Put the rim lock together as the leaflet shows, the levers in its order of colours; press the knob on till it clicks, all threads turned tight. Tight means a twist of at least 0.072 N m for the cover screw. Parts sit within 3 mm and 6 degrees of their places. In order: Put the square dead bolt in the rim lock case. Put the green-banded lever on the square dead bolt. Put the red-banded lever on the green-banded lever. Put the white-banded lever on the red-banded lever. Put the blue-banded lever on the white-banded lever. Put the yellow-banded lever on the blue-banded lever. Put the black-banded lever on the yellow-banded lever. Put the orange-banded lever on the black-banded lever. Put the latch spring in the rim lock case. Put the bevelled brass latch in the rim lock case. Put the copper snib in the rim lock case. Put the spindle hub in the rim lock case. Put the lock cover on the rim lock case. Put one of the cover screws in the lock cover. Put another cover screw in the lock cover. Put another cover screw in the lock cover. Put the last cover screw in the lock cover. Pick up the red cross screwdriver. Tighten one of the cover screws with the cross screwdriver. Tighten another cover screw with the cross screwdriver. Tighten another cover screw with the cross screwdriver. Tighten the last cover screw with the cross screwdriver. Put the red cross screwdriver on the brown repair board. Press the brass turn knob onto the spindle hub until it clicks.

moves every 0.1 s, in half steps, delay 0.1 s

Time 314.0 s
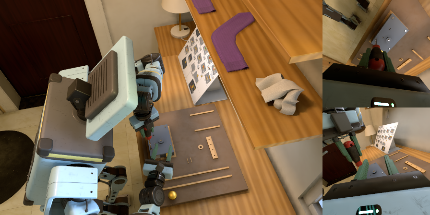C551 R494736396521505598598500479046e461730269 L477738413502600500585498552032e485707486

hold
L500506500500492502500e497486510
L500504500500482502500e493468509
L498500500500486500500e495468510
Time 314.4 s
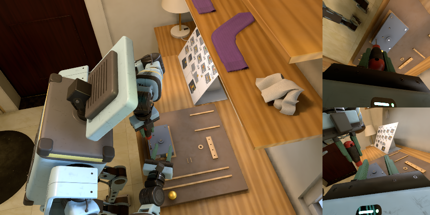C551 R494736396521505598598500479046e461730269 L477738413502600500585498553032e485706486

L498496500500494500500e493472507
L500492500e494474503
L500486500500492502500e491466507
L500482500500452500500e481436512
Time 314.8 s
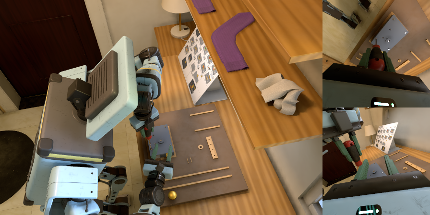C551 R494736396521505598598500479046e461730269 L477737413501600500581499559032e483699488

L504480500500412498500e479436508
L516478504500392498500e481452506
L530480505500388500500e483460508
L544486506498388500500e485468509
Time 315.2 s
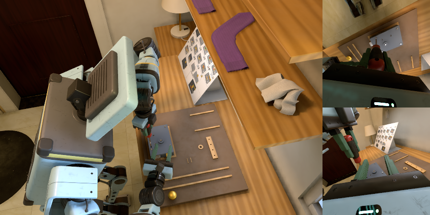C551 R494736396521505598598500479046e461730269 L478733414501600501537498593033e479687490

L551492509500390498500e487476507
L557498512500390498500
L557502510500390498500
L553506509500388498500
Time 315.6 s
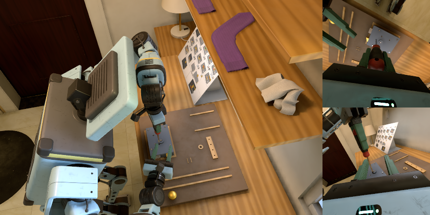C551 R494736396521505598598500479046e461730269 L489731416501600501455499589033e477682491

L543510508500392500500
L528508505500418500500
L514504503500446498500
L504502500500472498500
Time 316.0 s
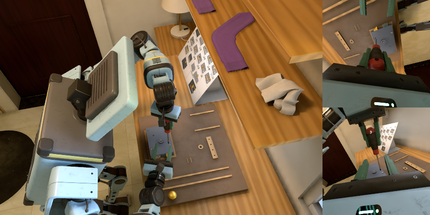C551 R494736396521505598598500479046e461730269 L498733417500600502406499534032e476681491

L500500500
hold
hold
R506504525
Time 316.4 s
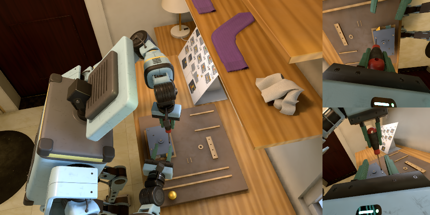C551 R494736396521505598598500479046e461730269 L499733418501600502402500522032e476681491

R513506552500500498500
R516508566
R516508566
R514506558
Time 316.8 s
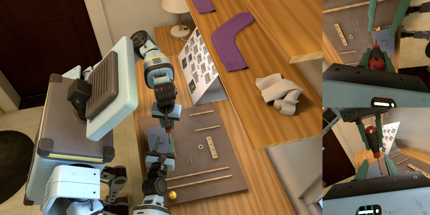C551 R497737407521505598598500479046e469739276 L499733418501600502402500522032e476681491

R509504547
R508502537
R507500529
R502500516
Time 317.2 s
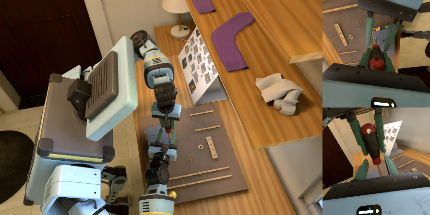C551 R499738417521505598598500479046e476747287 L499733418501600502402500522032e476681491

hold
hold
R500500500500500500468
hold
hold
